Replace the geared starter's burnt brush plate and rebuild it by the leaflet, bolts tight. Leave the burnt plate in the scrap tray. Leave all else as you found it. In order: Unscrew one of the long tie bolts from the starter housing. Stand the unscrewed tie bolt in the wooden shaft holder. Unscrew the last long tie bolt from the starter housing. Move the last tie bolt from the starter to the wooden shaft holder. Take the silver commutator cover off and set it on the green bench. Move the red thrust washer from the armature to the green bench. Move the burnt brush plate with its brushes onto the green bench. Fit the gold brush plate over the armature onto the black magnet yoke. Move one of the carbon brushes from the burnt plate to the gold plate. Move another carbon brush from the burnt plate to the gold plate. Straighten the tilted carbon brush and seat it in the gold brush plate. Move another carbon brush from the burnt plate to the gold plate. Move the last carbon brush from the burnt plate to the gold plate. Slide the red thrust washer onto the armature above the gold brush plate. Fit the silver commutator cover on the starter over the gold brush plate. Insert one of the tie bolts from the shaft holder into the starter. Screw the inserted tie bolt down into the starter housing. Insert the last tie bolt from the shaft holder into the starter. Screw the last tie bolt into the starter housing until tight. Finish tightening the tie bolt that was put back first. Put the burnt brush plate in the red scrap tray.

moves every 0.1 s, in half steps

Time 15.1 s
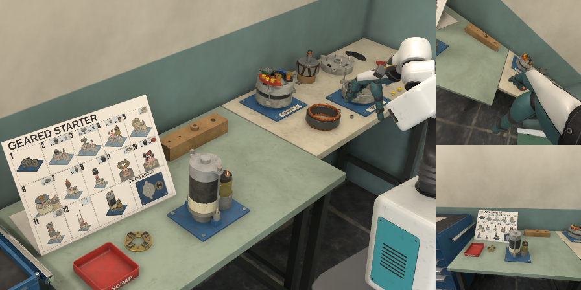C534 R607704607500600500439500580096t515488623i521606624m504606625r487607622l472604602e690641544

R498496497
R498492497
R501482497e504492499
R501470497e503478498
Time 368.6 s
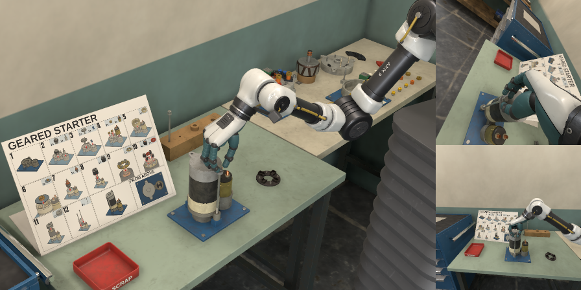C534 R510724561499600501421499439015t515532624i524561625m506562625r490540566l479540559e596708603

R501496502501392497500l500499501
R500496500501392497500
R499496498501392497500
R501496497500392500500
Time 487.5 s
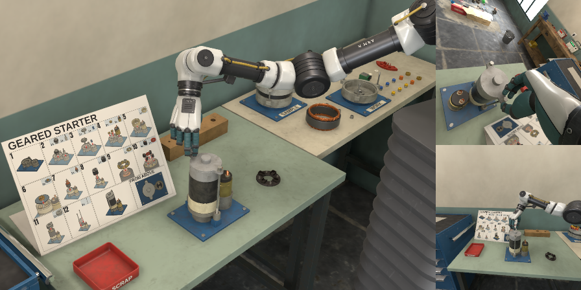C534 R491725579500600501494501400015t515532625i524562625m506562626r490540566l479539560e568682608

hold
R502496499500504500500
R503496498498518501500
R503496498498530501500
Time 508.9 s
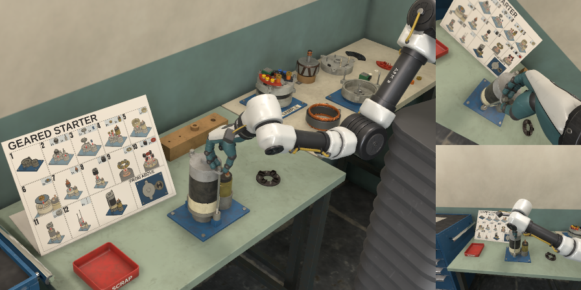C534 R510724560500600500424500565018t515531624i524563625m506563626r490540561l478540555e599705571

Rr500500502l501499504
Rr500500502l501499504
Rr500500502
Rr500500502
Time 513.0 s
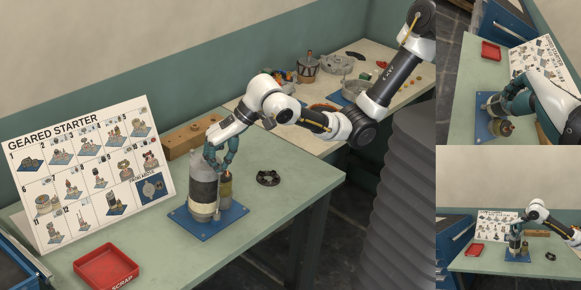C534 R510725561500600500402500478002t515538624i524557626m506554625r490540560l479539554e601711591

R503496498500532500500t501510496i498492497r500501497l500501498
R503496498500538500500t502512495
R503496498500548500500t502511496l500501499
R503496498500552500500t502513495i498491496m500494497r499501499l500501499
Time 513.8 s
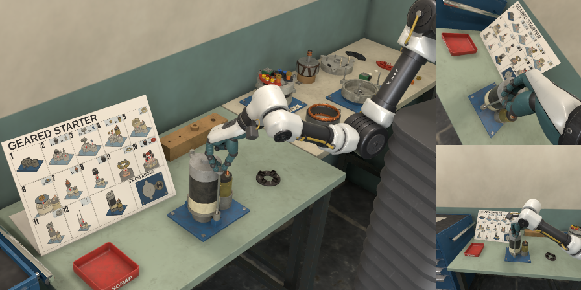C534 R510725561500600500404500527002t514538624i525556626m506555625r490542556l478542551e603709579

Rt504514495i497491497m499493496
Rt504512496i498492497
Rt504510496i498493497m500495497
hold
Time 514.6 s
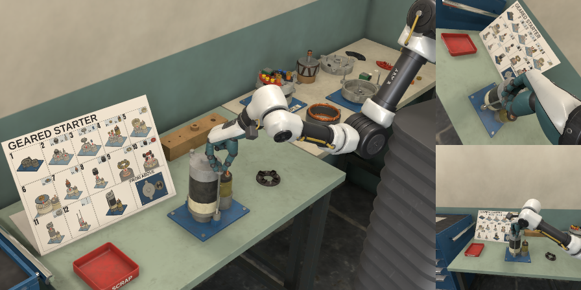C534 R510725561500600500404500527004t514537625i524558626m506554625r490543556l478542551e603709579

Rt500496500i500504500m500505500
Rt500494499i500506499m500507499r500499502l500499501
Rt501495500i499506499m500508500r500497503l501497503
Rm501505500r500498506l501498505
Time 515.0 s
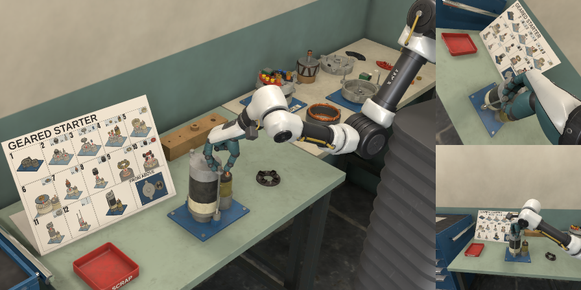C534 R510725560500600500404500527016t514532624i524563625m506562625r490541558l478540553e603709579

Ri500501500m501502501r500499504
Ri500499500l500500502
Rr500500502l500500503
Rr500500502
Ri500499500r500500502l500500503
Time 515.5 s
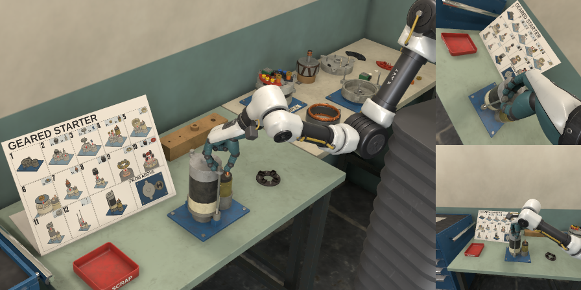C534 R510725561500600500404500527017t515531624i524563625m507562625r490541563l478539558e603709579

Rr500500502
Rr500500502
Rr500500502l501500501
Rm500499500
R502496499500498500500t500504499i500498500m500497499l501500500
R502494499500496500500t500499500i500501500m500499500
R502494499500488500500t500504499i500498499m500498499
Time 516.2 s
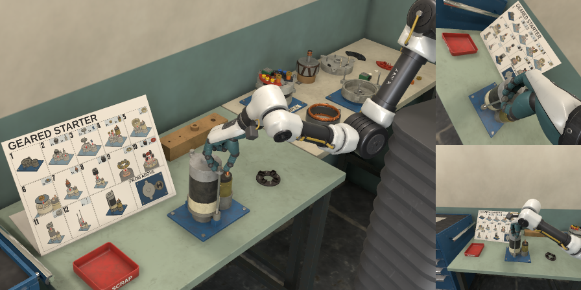C534 R510725561500600500403500526013t515533624i524561625m507561625r490541566l479539559e603709579

R502496499500480500500t500499500i500501500m500501500
R502498499500470500500
R501496502500458500500t500498501i500501501
R501496502500436500500t500499501
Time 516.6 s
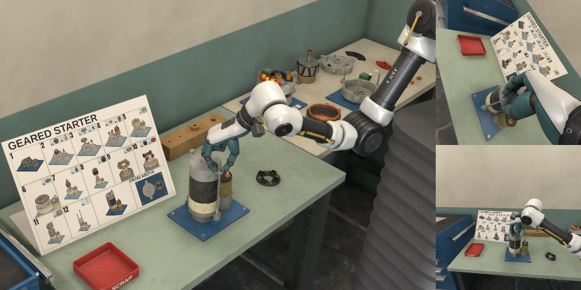C534 R510725560501600500400501506015t515532624i524562625m507561625r490541566l479539559e602710583

R501496502500414500500
R503496501498402501500i500499500
R503496501498400501500
R502496499498408501500
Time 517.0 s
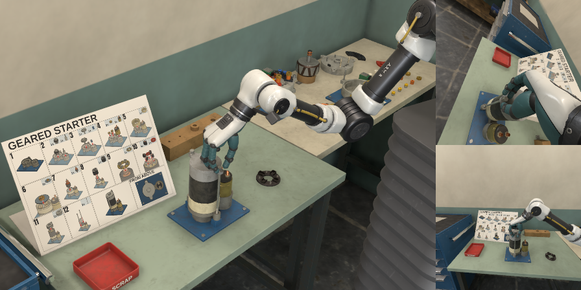C534 R510725561500600501416501445015t515532625i524562626m507561625r490541566l479539559e597709601

R502494499498422501500
R503496498498452501500
R503496498499480498500
hold
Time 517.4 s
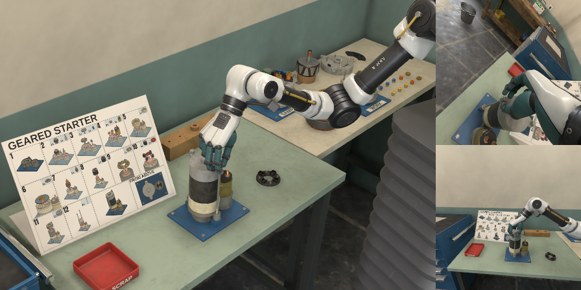C534 R510725561500600500442500418015t515532625i524562626m507561625r490541566l479539559e591705608

R502496499500500500500
hold
Rt500506500i500494500m500496501
R503498501
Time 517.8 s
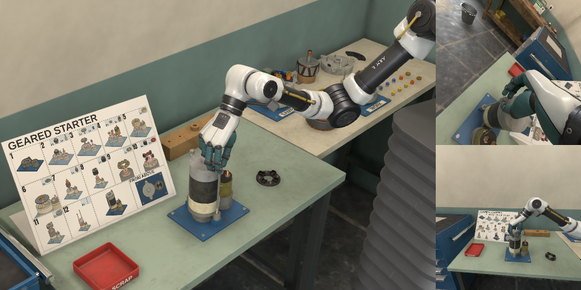C534 R510725561500600500442500418011t515534625i524559626m507560626r490541566l479539559e591704608

R503498501i500494500m500495500
Rt500505500m500494500
R503496501t500500499i500499500m500494500
R503498501500502500500t500504499i499496499m500498499
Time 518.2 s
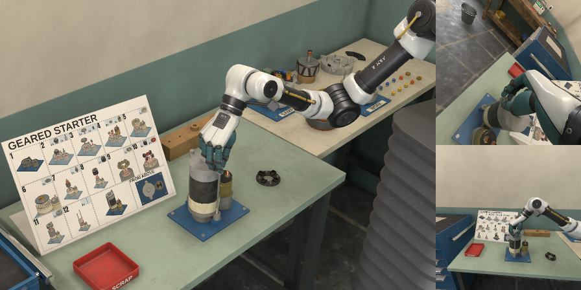C534 R510725561500600500442500418005t515536625i524557626m507556627r490541566l479539559e591704609

R504498502500504500500t501509497i498493498m499496497r500500499l500500499
R504498502500508500500t502516495i498491497m499494496r500500497l500500497
R504498502500514500500m499492496
R504496499500518500500t502515495i498490496r500500497
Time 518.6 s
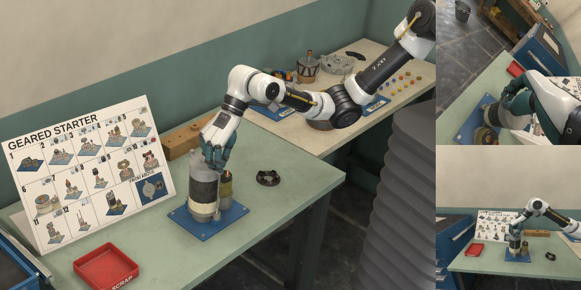C534 R510725561500600500436500423002t515539624i525556626m506556625r490541563l479539557e592705609

R504496499500520500500t501510496i498492497m500494497r500500497l501501498
R503498498500522500500t501512495i497491496l501501498
R503498498500524500500t502514495i497490496m500493496r500500497l501501498
R504496499500528500500t502516494m500492496l500500498
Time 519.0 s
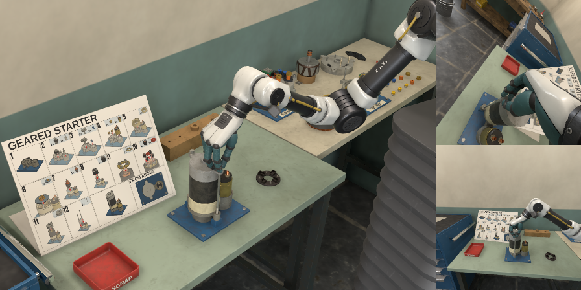C534 R510725561500600499425499434002t515539624i524556626m506555625r490541560l479540554e595707606

R504496499500532500500t502513496i498491497m500494497r500501497l500500498
R504496499500536500500t502514495i497490496m499492496l500500498
R503496498500542500500t502513495m499493496r500501498l500501498
R503496498502550499500t502510496i497492497m500494497r499501498
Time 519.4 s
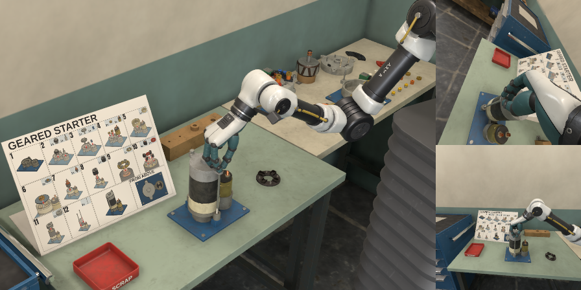C534 R510725561500600499410499457002t514539624i524555626m506555625r490541557l479541552e598710600

R503496498502556499500i498492497
R503496498500560500500r499501499l500501499
R503496498500548500500t502513496r500501499
R503496498500524500500t502515495i498491497m499493497
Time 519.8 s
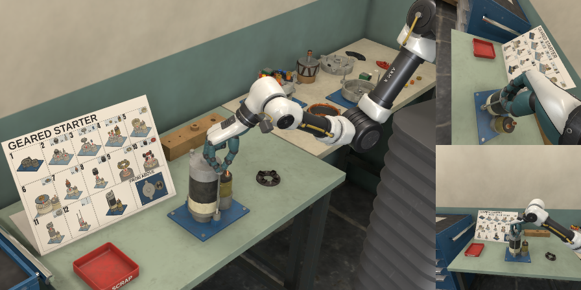C534 R510725561500600500400500491002t515539624i525556626m506556625r490542556l478542551e602711588

Rt502516494i497490496
Rt502511496i498493497m500495497
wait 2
Rt501506498i499496499m500497499
Rt499500500i499500500m499500500
Rt500498500i500502500m499502500
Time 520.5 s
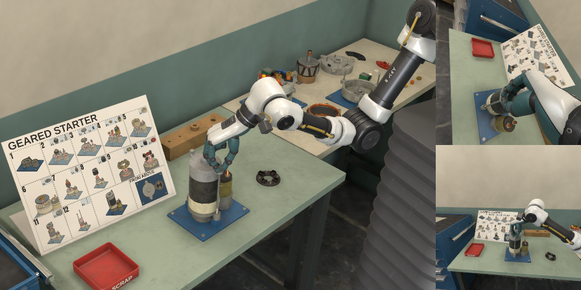C534 R510725561500600500400500492003t514538624i525556626m506556625r490543556l478542551e602711588

Rt500496500i500504500m500504500
Rt501494500i500507500m500507500r500499502l500499501
Rt501494500m501505500r500498506l501497503
Rt501497500i499503499r500498506l500499504
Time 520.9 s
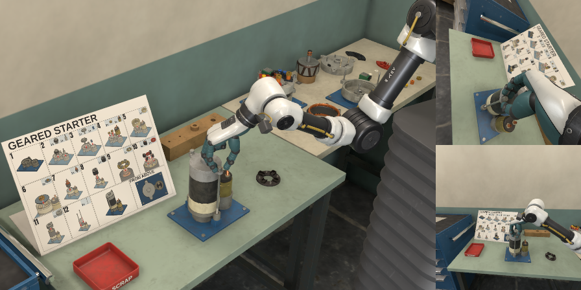C534 R510725561500600500400500492016t515532624i525563626m506562625r490541559l478540553e602711588

Rr500498504l500499503
Ri499499500r500500505l500499505
Rr500500504
Rl501500504
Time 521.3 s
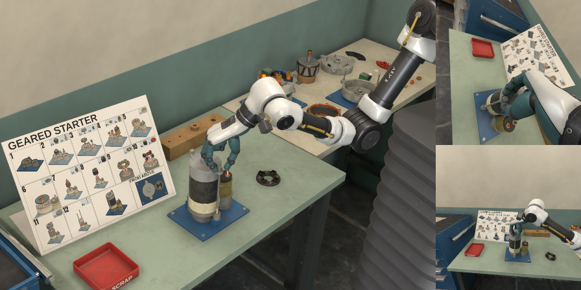C534 R510725561500600500400500492016t515532624i524562626m506562625r490540565l478539558e602711588

Rl501500502
Rr500500501
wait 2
Rt500502500i500498500
R503496498502496499500t501506499i500496499m500498499r500500498l500501498
R503496498502488499500t500500501i500500499m500500501r499500500l500501500
